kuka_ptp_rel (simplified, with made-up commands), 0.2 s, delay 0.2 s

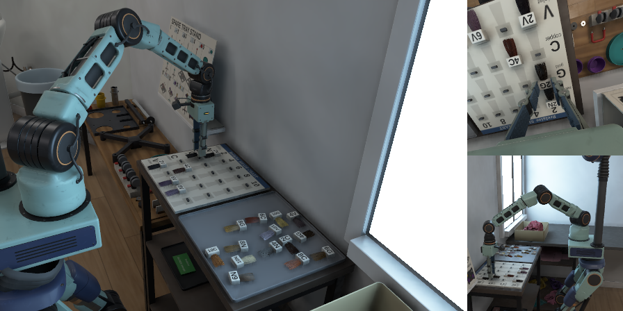R joints -46 56 -23 73 23 55 20, 545 330 55, 0 0 -100, 3 100 0, 31. Torso joints 360. Base. Camera -31 -864 760, 45 75 -48, 87 -49 5

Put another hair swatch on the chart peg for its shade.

PTP_REL {A1 0.09, A2 0.49, A3 0.19, A4 0.01, A5 0.10, A6 -0.53, A7 -0.04}
GRIP(0.0)
